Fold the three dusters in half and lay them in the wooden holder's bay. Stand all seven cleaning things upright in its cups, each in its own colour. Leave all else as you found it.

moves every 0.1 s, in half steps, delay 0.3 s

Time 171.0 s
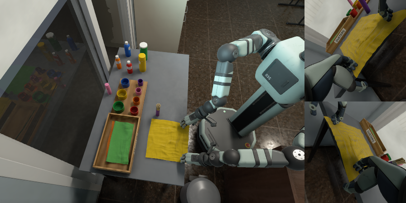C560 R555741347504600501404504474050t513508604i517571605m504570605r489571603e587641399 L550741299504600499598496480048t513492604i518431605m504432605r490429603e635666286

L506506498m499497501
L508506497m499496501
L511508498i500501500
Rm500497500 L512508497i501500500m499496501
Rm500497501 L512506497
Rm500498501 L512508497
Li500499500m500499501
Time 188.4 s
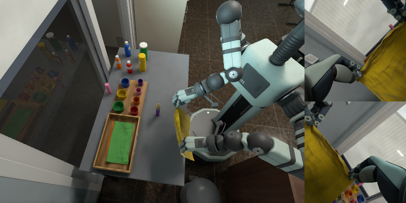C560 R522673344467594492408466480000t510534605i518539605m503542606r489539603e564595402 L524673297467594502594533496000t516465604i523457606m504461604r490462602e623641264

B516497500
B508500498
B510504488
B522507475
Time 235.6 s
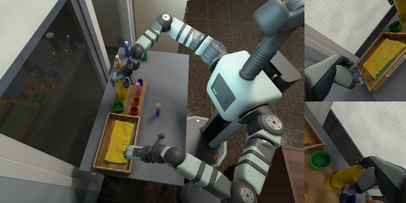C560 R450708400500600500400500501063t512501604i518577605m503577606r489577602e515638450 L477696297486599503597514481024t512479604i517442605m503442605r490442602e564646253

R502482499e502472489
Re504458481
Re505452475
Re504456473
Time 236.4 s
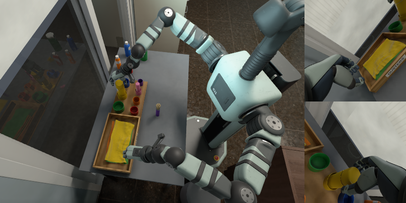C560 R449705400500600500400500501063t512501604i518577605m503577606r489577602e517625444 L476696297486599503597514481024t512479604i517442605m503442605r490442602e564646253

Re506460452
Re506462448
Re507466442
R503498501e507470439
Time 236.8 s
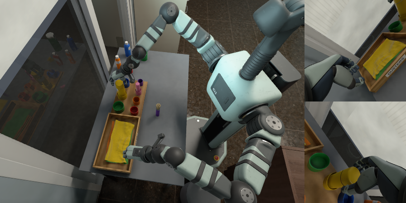C560 R450705400500600500400500501063t512501604i518577605m503577606r489577602e519615436 L477696297486599503597514481024t512479604i517442605m503442605r490442602e564646253

Re506476438
R500496500499500503500e507480435
R501496502e504486432
Re504490432
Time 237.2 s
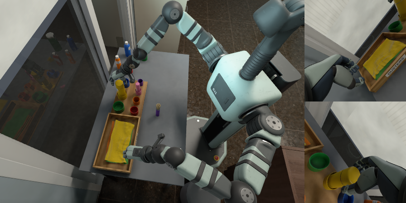C560 R450705400500600500400500501063t512501604i518577605m503577606r489577602e521608423 L477696297486599503597514481024t512479604i517442605m503442605r490442602e564646253

Re503496430
Re503504430
R502498499e503510430
Re503514430
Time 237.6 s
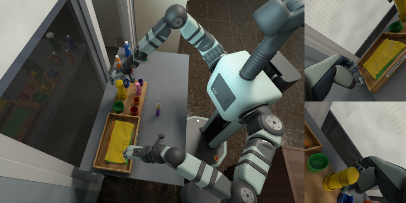C560 R450705400499600500400499501063t512501604i518577605m503577606r489577602e523605409 L477696297486599503597514481024t512479604i517442605m503442605r490442602e564646253

R501496502e501520434
Re501526437
R501490502t500498500i500502500m500502500r500503500e503524445
R503464501t500495500i500506500m500506500r500506500e513500469
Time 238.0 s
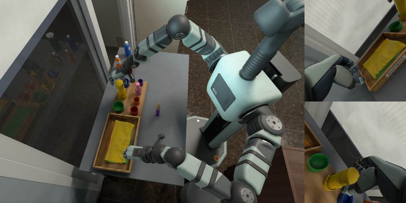C560 R450705400499600500400499501063t512501604i518577605m503577606r489577602e524607394 L477696297486599503597514481024t512479604i517442605m503442605r490442602e564646253

R504440507t500492500i500508500m500509500r500508500e523478494
R512438525500502500500t501492499m500508499r500507500
R520454544500506500500i500504499r500505500
R527476564500508500500t500498500i500502500m500502500
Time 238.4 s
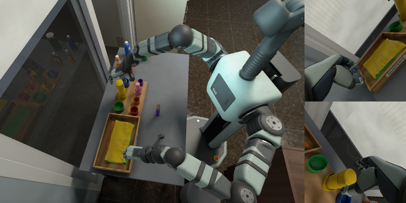C560 R450698400499600500400499501074t512496605i518583605m503583606r489583602e528606387 L476696297486599503597514480024t512479604i517442605m503442605r490442602e564646253

R531492578500508500500
R534500586500510500500
R535500587500510500500
R537500586500510500500
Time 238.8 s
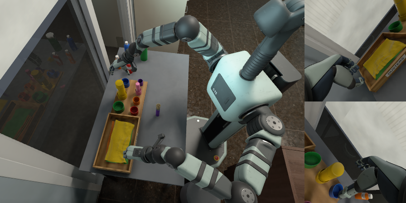C560 R455692413499600500400499506081t512491604i518587605m503588605r489587602e531601393 L477696297486599503597514481024t512479604i517442605m503442605r490442602e564646253

R537502586500510500500
R537502586500510500500
R536502585499510498500
R536500585499510498500
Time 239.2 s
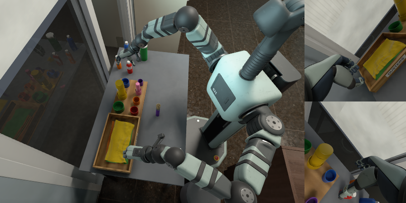C560 R461692432499600500401499514081t512492604i518587605m503587605r489587602e531598402 L477696297486599503597514480024t512479604i517442605m503442605r490442602e564646253

R536500585500510500500
R537500586500510500500
R536500585502510499500
R536500585502510499500
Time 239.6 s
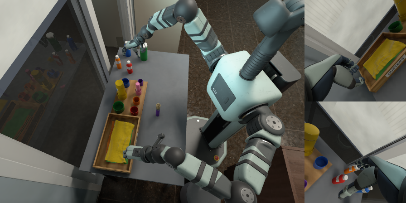C560 R468692450500600500402500521081t512492604i518587605m503587605r489587602e531597414 L476696297486599503597514480024t512479604i517442605m503442605r490442602e564646253

R536502585500510500500
R534506583500510500500e499512552
R533510581501508502500e496516551
R533520574
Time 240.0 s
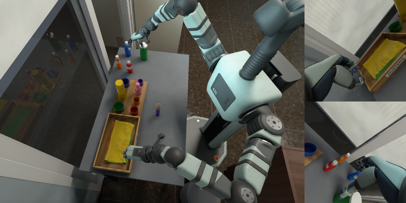C560 R475693469500600500404500528081t512492604i518587605m503587605r489587602e532597426 L477696297486599503597514481024t512479604i517442605m503442605r490442602e564646253

R529524565
R521520549
R516514530e491520518
R509506513
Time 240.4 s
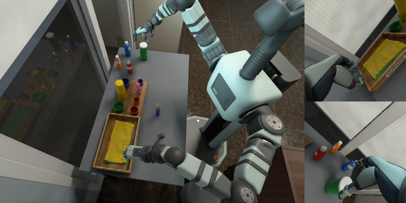C560 R481697485499600500405499532081t512492604i518587605m503587605r489587602e532601438 L476696297486599503597514481024t512479604i517442605m503442605r490442602e564646253

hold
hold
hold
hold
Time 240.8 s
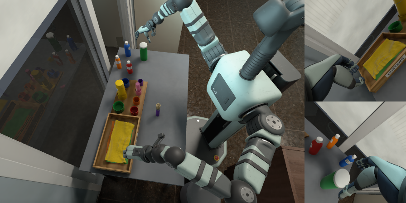C560 R483699489499600500405499532081t512492604i518587605m503587605r489587602e531604441 L476696297486599503597514481024t512479604i517442605m503442605r490442602e564647253

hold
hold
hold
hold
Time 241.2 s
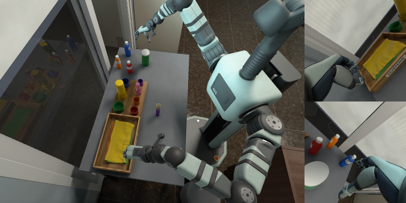C560 R483699489499600500405499532081t512492604i518587605m503587605r489587602e531604441 L477696297486599503597514480024t512479604i517442605m503442605r490442602e564646253

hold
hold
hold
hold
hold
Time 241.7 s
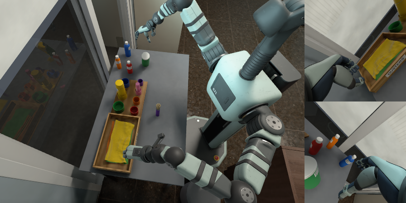C560 R483699489499600500405499532081t512492604i518587605m503587605r489587602e531604441 L476696297486599503597514480024t512479604i517442605m503442605r490442602e564646253

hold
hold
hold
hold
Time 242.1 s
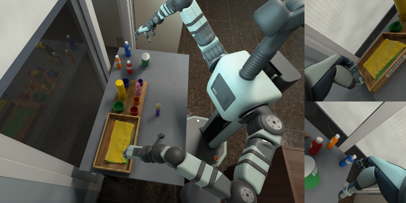C560 R483699489499600500405499532081t512492604i518587605m503587605r489587602e531604441 L476696297486599503597514480024t512479604i517442605m503442605r490442602e564646253

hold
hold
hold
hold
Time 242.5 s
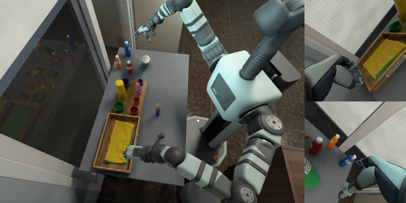C560 R483699489499600500405499532081t512492604i518587605m503587605r489587602e531604441 L476696297486599503597514481024t512479604i517442605m503442605r490442602e564646253

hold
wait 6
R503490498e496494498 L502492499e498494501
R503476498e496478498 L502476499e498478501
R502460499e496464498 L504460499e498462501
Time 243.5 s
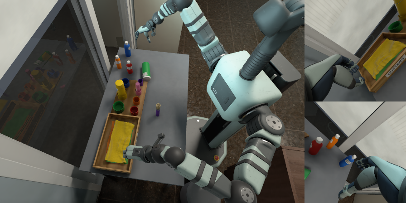C560 R483699489499600500405499532081t512492604i518587605m503587605r489587602e531604441 L476696297486599503597514481024t512479604i517442605m503442605r490442602e564646253

R503448501e499456496 L504450499e498454501
R504444499e501454494 L503446498e497454502
R503450498e501456497 L503452498e497456502
R502456499e499458498 L502456499e497458502
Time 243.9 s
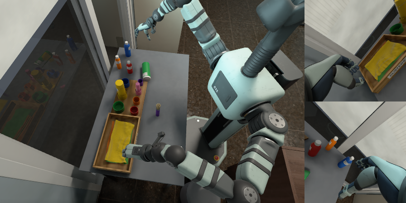C560 R483691489499600500405499532081t512492604i518587605m503587605r489587602e531597441 L477689297486599503597514480024t512479604i517442605m503442605r490442602e564639253

R502460499e497462499 L502460499e497460502
R502468499e494466502 L503468501e498466501
R503484498e492478503 L504484499e497480499
Re496494501
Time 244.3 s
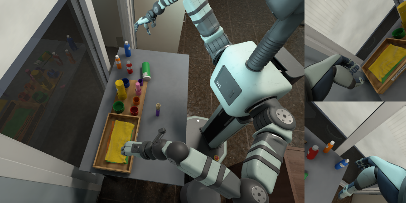C560 R483681489499600500405499532081t512492604i518587605m503587605r489587602e532587440 L476679297486599503597514481024t512479604i517442605m503442605r490442602e564630254

R502498499
hold
R503494501500500500500
R504496499
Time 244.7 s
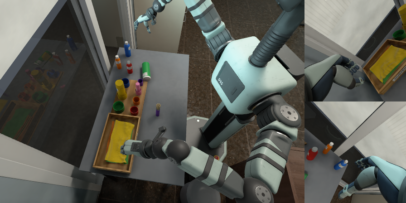C560 R483680489499600500405499532081t512492604i518587605m503587605r489587602e531585441 L477677297486599503597514481024t512479604i517442605m503442605r490442602e564627253

R501498494 L504498495 B500500499
R494498487500498500500 L507498488500498500500 B500499496
R488498482 L509498482500496500500 B499499492
R483498478500496500500 L512498475500496500500 B498498489
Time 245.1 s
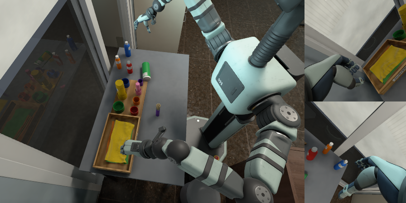C560 R483679489499600500405499532081t512492604i518587605m503587605r489587602e531585441 L477677297486599503597514480024t512479604i517442605m503442605r490442602e564627253

R480498470500494500500 L516498470500494500500 B498498487
R476496465500494500500 L518498466500494500500 B498497485
R471498461500494500500 L518498459500494500500 B498497482
R466498458500492500500 L519500453500492500500 B498496480
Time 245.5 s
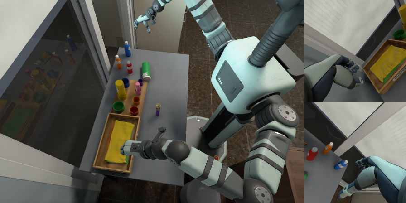C560 R483679489500600500405500532081t512492604i518587605m503587605r489587602e532584441 L477677297486599503597514481024t512479604i517442605m503442605r490442602e565627253

R464498454501490502500 L521498452500492500500 B498496479
R462498451500490500500 L522498451500492500500 B497496478
R462498451500492500500 L523498448500490500500 B497496477
R462496451500492500500 L523498448500490500500 B497496477
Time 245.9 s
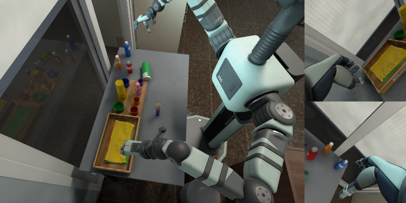C560 R482679489500600500405500532081t512492604i518587605m503587605r489587602e534584442 L476677297486599503597514480024t512479604i517442605m503442605r490442602e564627253

R465496451500492500500 L522498451500492500500 B498496478
R464498454501492502500 L521500452500492500500e531508481 B498496479
R465498456501492502500 L519500453500492500500e529510483 B498497480
R468498459498492501500 L518498459500492500500e526508485 B497497481
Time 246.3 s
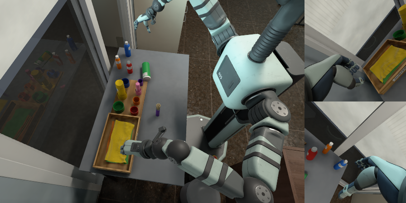C560 R483679489500600500405500532081t512492604i518587605m503587605r489587602e537585443 L477677297486599503597514480024t512479604i517442605m503442605r490442602e565628254

R475498464498492501500 L517496464500494500500 B498497483
R480498470500494500500 L516498470500494500500 B498497486
R482498476500496500500 L512500475 B499498489
R485498481 L508500480500496500500 B499498492
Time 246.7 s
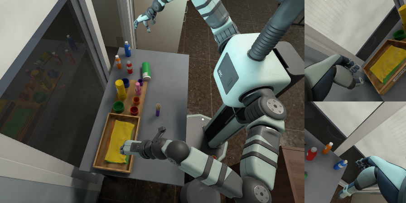C560 R483679489500600500405500532081t512492604i518587605m503587605r489587602e539585444 L476677297486599503597514480024t512479604i517442605m503442605r490442602e565629254

R492500488500498500500 L505498487 B499499495
hold
R503498501
hold
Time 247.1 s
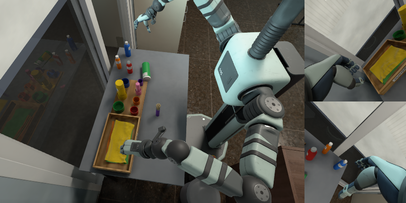C560 R483679489500600500405500532081t512492604i518587605m503587605r489587602e540585444 L476677297486599503597514481024t512479604i517442605m503442605r490442602e565629255

hold
hold
R503502493503498501500t500498499i500502499m500502499r500503500
R506506484504496499500m500502499
R509510470509492499500m500502500
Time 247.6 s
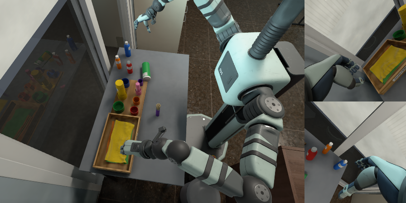C560 R483679489500600500405500532081t512492604i518587605m503587605r489587602e540585444 L476677297486599503597514480024t512479604i517442605m503442605r490442602e565629255

R509514460513488498500
R512516453515486497500
R512518451515486497500
R512520451516486499500
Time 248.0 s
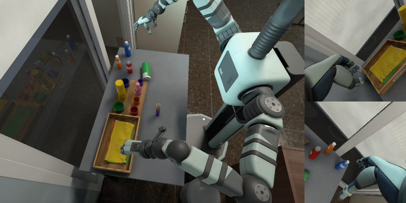C560 R484682484500600507404499527081t512490603i518589604m503590605r489590602e539585438 L476677297486599503597514480024t512479604i517442605m503442605r490442602e565629255

R512520451516486499500
R512520451515486497500
R511520449515486497500
R512520451516486499500
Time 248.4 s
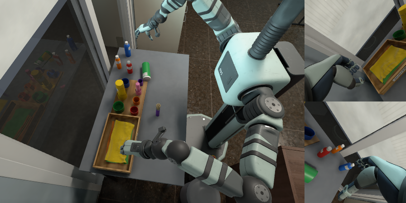C560 R487686473501598519401497516081t512490603i518589604m503590605r489590602e537586427 L476677297486599503597514480024t512479604i517442605m503442605r490442602e565629255

R512520451516484499500e497514449
R511522452515484497500e500508461
R510524454515486497500e500508468
R509528460515486497500e496512473
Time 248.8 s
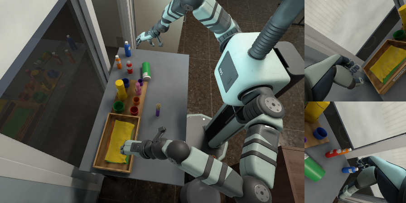C560 R489691463499595530400498505081t512490603i518589604m503590605r489590602e536589415 L476677297486599503597514480024t512479604i517442605m503442605r490442602e565629255

R507534464515488497500e490518482
R503540472511492498500e484522494
R498546479e477528509
R495552486e471534517
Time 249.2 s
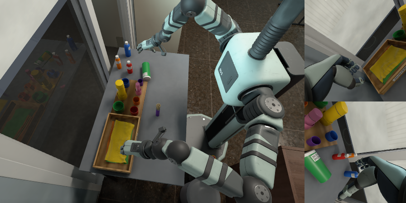C560 R491697454498591541400500494081t512490603i518589604m503590605r489590602e535591410 L476677297486599503597514480024t512479604i517442605m503442605r490442602e565629255

R493556490e469544511
R493554493
R494550495
R495538496
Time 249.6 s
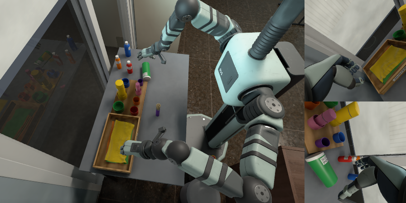C560 R490708450497591542400500493081t512490603i518589604m503590605r489590602e530598412 L476677297486599503597514480024t512479604i517442605m503442605r490442602e565629255

R498526497
R500512500
hold
hold
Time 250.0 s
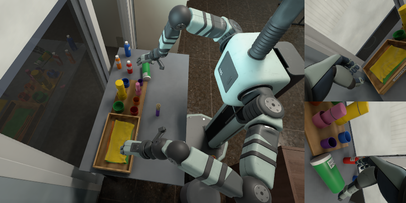C560 R488716448498591542400500493081t512490603i518589604m503590605r489590602e526606411 L476677297486599503597514480024t512479604i517442605m503442605r490442602e565629255

hold
hold
R501500504
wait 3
R504506502
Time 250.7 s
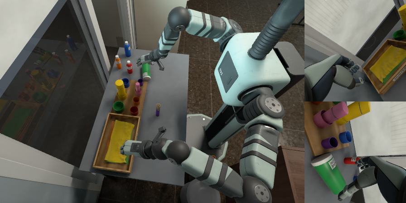C560 R488717449497591542400500493081t512490603i518589604m503590605r489590602e526607412 L476677297486599503597514480024t512479604i517442605m503442605r490442602e565629255

R506514501
R506524498
R505532497
R505538497501500502500
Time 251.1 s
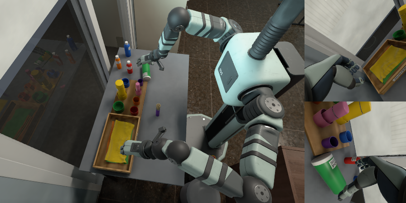C560 R488718449497591542400500493081t512490603i518589604m503590605r489590602e525608412 L476677297486599503597514480024t512479604i517442605m503442605r490442602e565629255

R503540498
R504542499
R504542502
R504542502
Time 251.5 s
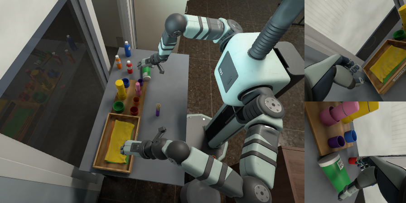C560 R489726448497591542400500493081t512490603i518589604m503590605r489590602e523615411 L476677297486599503597514480024t512479604i517442605m503442605r490442602e565629255

R502536503t500503501i500494501m500498500r500498500
R501528502t500506502m500495500r500495500
R501518502r500495500
Rm500495500r500495500
